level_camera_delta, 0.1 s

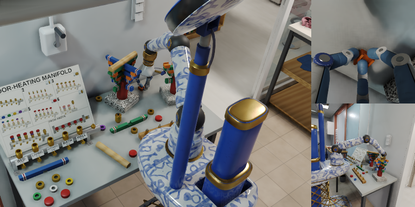R 39 1200 1567, -9 100 -3, -64 -7 -76, 14, tips 0 -17 147, 14 8 146, -10 5 144. Base. Camera 1964, 6 64 76, 100 -9 0

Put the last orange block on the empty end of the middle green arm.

R517501503501508487499t500500500i500500500m500498500
